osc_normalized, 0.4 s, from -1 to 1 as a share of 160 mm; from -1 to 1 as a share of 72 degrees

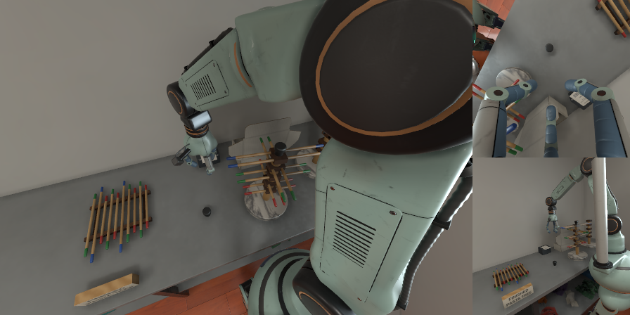R 405 144 308, 3 0 -100, 99 12 3, 51, tips 0 -34 147, 29 17 147, -29 17 147. Base. Head -22 50. Camera 39 181 766, 59 -24 -77, -38 -93 0

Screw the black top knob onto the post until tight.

[-0.062, 0.170, -0.571, 0.001, 0.014, 0.013, 0.27, 0.000, 0.000, 0.000, 0.000, 0.000, 0.000, 0.000, 0.000, 0.000, 0.000, 0.000, 0.000, 0.000, 0.000]
